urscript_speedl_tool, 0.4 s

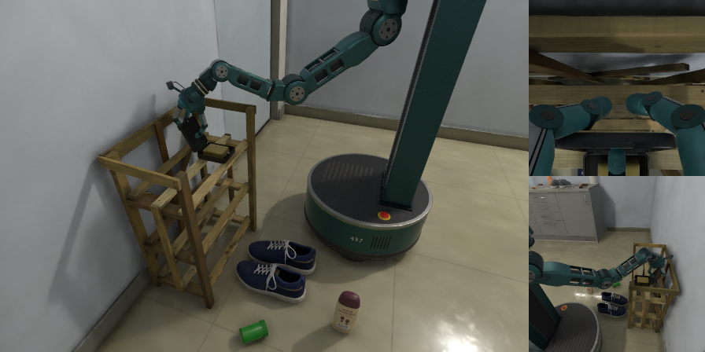R -287 489 986, -39 91 14, 73 22 65, 41, tips 0 -14 152, 16 9 154, -46 27 152. Camera 1063, 0 58 81, 100 0 0

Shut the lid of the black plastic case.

speedl(in_tool([-0.002, 0.002, 0.004, 0.00, 0.02, 0.00]), a=5)
rq_move(189)
set_thumb([0.000, 0.000, 0.000])
set_index([-0.005, -0.002, -0.002])
set_middle([0.000, 0.000, 0.000])
